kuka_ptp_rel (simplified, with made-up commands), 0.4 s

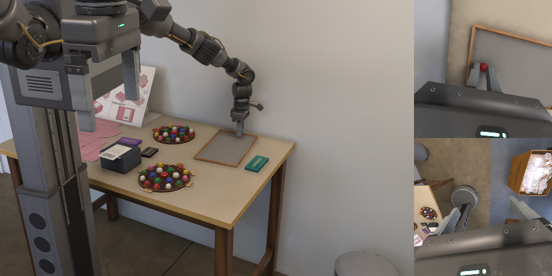R joints -13 137 16 107 -71 43 127, 414 -479 591, 0 0 -100, 0 -100 0, 110. L joints 37 56 -68 25 -55 10 -130, 339 722 26, 0 0 -100, -10 -99 0, 16. Torso joints 913. Base. Camera 687 -928 779, -27 87 -42, 96 30 0

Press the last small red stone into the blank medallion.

R: PTP_REL {A1 -0.31, A2 0.05, A3 -0.04, A4 -0.32, A5 0.09, A6 0.01, A7 -0.18}
L: PTP_REL {A1 -15.65, A2 11.10, A3 15.50, A4 31.90, A5 -0.08, A6 -11.98, A7 14.68}
L: GRIP(0.2)
